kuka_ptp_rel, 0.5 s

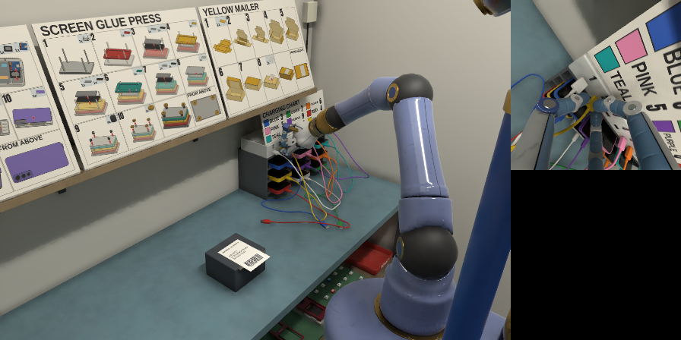R joints 53 37 21 88 53 24 -23, 661 -318 189, 79 1 -62, 30 -88 37, 12, tips 0 -19 146, 3 2 139, -17 10 146. Torso joints 460. Base. Camera -130 736 759, 59 -67 -45, -75 -66 0

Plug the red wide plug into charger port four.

PTP_REL {A1 2.40, A2 -1.23, A3 1.67, A4 2.74, A5 1.45, A6 -0.41, A7 -2.54}
GRIP(24.7)
SET_thumb({thumb_x 0.0, thumb_y -1.1, thumb_z 1.1})
SET_index({index_x 10.8, index_y 5.6, index_z 5.0})
SET_middle({middle_x -1.0, middle_y 0.7, middle_z 0.7})
SET_base({forward -0.3, left 0.0, turn_left -0.04})
